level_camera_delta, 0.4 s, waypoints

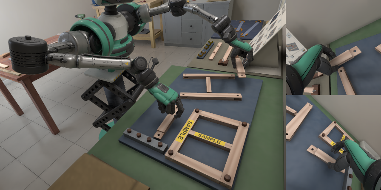R 45 455 526, 0 100 -1, 87 -1 -49, 41, tips 15 18 124, 23 74 126, 7 75 126, -10 40 66, -21 39 60. L 418 424 782, 0 100 0, -96 0 27, 24, tips 15 -26 124, 24 -64 126, 6 -65 125, -10 -43 56, -22 -42 51. Base. Camera 519, -8 56 82, 99 13 0

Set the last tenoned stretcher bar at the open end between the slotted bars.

R493509494500504500499t500500500r500500500l500500500 L500500500500500500485t503471490i498517494m499513494r500500500l500500500 B500500500
